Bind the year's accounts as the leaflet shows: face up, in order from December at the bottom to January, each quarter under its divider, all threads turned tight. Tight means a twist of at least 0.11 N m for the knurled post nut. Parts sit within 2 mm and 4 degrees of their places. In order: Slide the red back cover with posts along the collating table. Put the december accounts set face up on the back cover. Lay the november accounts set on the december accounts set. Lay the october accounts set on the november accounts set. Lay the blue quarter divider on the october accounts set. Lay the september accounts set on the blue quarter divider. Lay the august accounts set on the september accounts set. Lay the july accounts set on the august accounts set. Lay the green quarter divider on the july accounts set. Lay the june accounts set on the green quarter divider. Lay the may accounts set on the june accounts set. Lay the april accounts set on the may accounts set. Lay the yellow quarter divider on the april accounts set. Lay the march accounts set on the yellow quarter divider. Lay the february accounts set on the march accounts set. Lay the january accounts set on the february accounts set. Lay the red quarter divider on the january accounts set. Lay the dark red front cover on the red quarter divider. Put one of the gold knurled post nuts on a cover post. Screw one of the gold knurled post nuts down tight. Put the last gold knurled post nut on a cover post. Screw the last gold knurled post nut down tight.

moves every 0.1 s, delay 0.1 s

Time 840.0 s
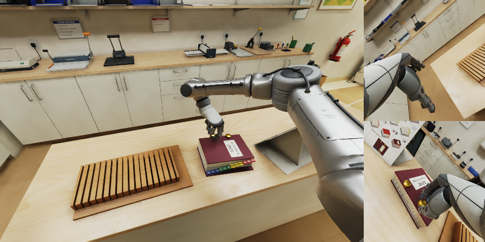C538 R536625382500600500561500421017t516533633i526566635m506566634r489547560e576547344 L358554294500600500521500402104t509510633i525388635m506387635r489387631e346562206 E488538

R501504498t493516495
R502502498t493517495
R503500498t493517495i499493498
R503501499t493517495
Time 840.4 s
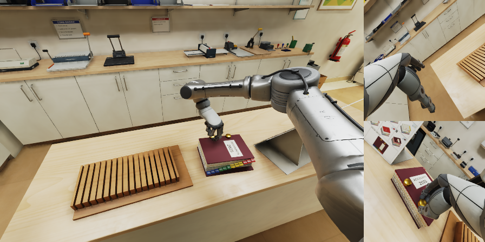C538 R536626382500600500561500421017t516533634i525565634m506565634r489547560e576548344 L358554294500600500521500402104t509510633i525388635m506387635r489387631e346562206 E488538

R503501500t493517495
R502501501t493517495
R502501502t493517495
R500501502t493516495
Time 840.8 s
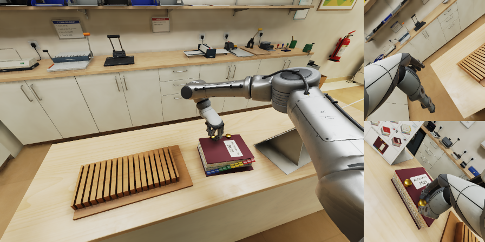C538 R537626383500600500561500421016t516533634i526566635m506566634r489547560e576548344 L358554294500600500521500402104t509510633i525388635m506387635r489387631e346562206 E488538

R499501501t493516495
R499501500t493515495i498492497m500491496
R499501499t493515495
R500502499t493515495
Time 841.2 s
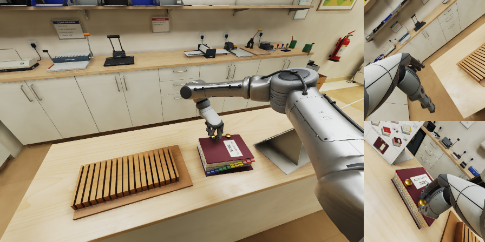C538 R536626383500600499561499421016t516534633i526566635m506566634r489547560e576548344 L358554295500600500521500402104t509510633i525388635m506387635r489387631e346562206 E488538

R501502499t493515495
R501503499t493515495
Rt493515495
Rt493516495
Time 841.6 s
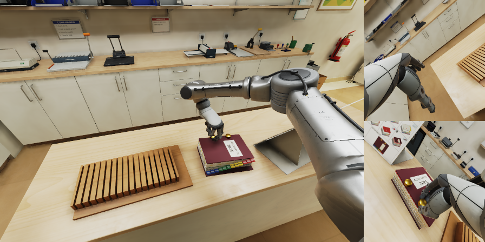C538 R537627383500600500561500421016t516533634i526566635m507566634r489547560e576549344 L358554295500600500521500402104t509510633i525388635m506387635r489387631e346562206 E488538

Rt493516495
Rt493515495
Rt493516495
Rt493516495
Rt493516495
R500499500t493516495
R500500500t493516495
Rt493515495
Rt493515495
Rt493515495
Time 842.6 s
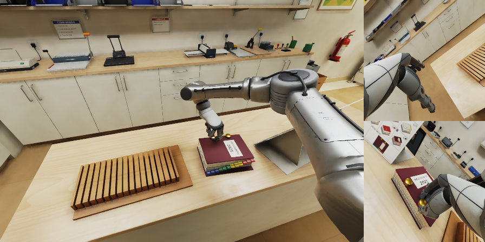C538 R537627383500600499561499421016t516534634i526566635m507566634r489547560e576549344 L358554294500600500521500402104t509510633i525388635m506387635r489387631e346562206 E488538

Rt493515495
Rt493515495
Rt493516495
Rt493516495
Rt493515495e501510500
Rt493515495e503517499
Rt493515495
R500499499t493515495
